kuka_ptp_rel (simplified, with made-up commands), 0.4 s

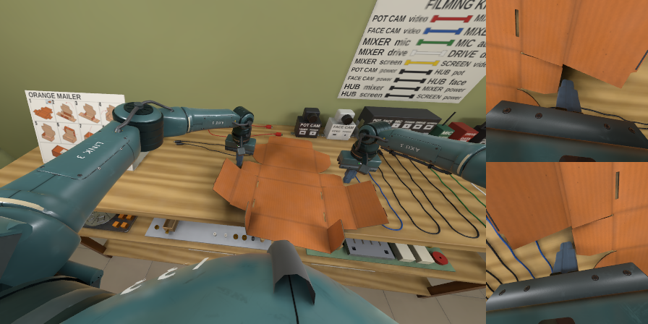R joints 86 33 -106 60 -87 74 -152, 583 -286 31, -1 -6 -100, 1 100 -6, 0. L joints 86 15 -107 55 -86 76 -140, 586 137 30, -1 6 -100, 0 100 6, 0. Torso joints 477. Base. Head 12 44. Camera 109 17 509, 70 15 -70, 21 -98 0

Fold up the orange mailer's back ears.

R: PTP_REL {A1 0.19, A2 -0.91, A3 0.52, A4 0.17, A5 0.47, A6 0.64, A7 0.90}
L: PTP_REL {A1 0.09, A2 -1.09, A3 0.61, A4 -0.46, A5 0.33, A6 0.22, A7 0.47}
